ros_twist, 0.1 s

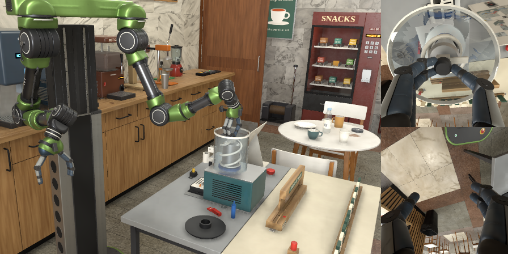R 269 -284 1032, 18 0 -98, 3 100 1, 100, tips 0 -59 145, 12 58 147, -12 58 146. L 492 501 1090, 0 -3 -100, -2 100 -3, 24, tips 0 20 144, 12 -22 146, -12 -20 146. Base. Camera 1527 -826 1623, -68 68 -29, 70 71 3

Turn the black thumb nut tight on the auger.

right_twist: {linear: {x: 0.000, y: 0.000, z: 0.000}, angular: {x: 0.00, y: 0.00, z: 0.00}}
right_gripper: {position: 0.100}
right_thumb: {thumb_x: 0.000, thumb_y: 0.000, thumb_z: 0.000}
right_index: {index_x: 0.000, index_y: 0.000, index_z: 0.000}
right_middle: {middle_x: 0.000, middle_y: 0.000, middle_z: 0.000}
left_twist: {linear: {x: 0.009, y: -0.004, z: -0.010}, angular: {x: -0.02, y: -0.02, z: -0.37}}
left_gripper: {position: 0.009}
left_thumb: {thumb_x: 0.000, thumb_y: 0.000, thumb_z: 0.000}
left_index: {index_x: 0.000, index_y: 0.000, index_z: 0.000}
left_middle: {middle_x: 0.000, middle_y: 0.000, middle_z: 0.000}
cmd_vel: {linear: {x: 0.000, y: 0.000}, angular: {z: 0.00}}
